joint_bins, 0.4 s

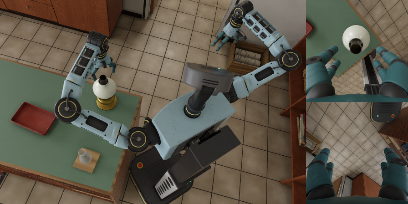R joints 30 118 -18 109 -62 96 99, 335 -460 348, 0 0 -100, 0 100 0, 112, tips 19 -66 131, 19 66 131, -19 66 131, -19 -66 131. L joints 107 46 -89 97 -77 102 -38, 477 196 315, 0 0 -100, 0 -100 0, 80, tips 19 48 131, 19 -48 131, -19 -48 131, -19 47 131. Torso joints 768. Base. Camera -159 397 1287, 35 -31 -89, -51 -86 10

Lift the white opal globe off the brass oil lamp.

128 128 128 128 128 128 128 255 128 128 128 128 128 128 128 128 128 128 128 128 120 134 124 137 122 119 129 159 128 124 128 128 132 128 128 132 128 128 124 128 128 128 128 128
